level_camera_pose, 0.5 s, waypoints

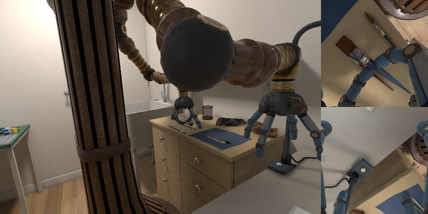R 381 247 515, 0 100 0, -50 0 87, 195, tips 0 -110 179, 109 0 179, 0 109 179, -110 0 179. L 136 308 1013, 0 100 0, -86 0 -51, 10, tips 0 15 163, 139 0 163, 0 -15 162, -140 0 163. Base. Camera 494, -1 18 98, 100 7 0
R595562379500600500450500587195t500500500i500500500m500500500r500500500 L534577503500600500414500449010t500500500i500500500m500500500r500500500 B500500500

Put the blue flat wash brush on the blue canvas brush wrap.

L566575465500600500414500449000t500497498m500504498
